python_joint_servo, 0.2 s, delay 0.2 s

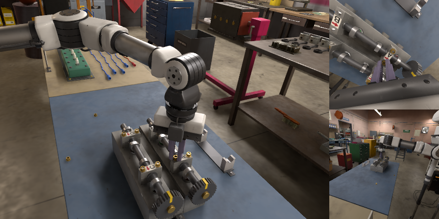R joints 8 97 96 74 82 87 62, 676 -437 128, 1 0 -100, 58 -81 0, 9. Torso joints 628. Base. Camera 357 -744 530, 56 64 -52, 77 -63 6
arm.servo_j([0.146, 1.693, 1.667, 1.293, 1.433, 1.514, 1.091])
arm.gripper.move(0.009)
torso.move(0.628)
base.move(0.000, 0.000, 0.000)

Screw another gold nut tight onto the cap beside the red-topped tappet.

arm.servo_j([0.144, 1.672, 1.639, 1.292, 1.459, 1.534, 1.989])
arm.gripper.move(0.000)
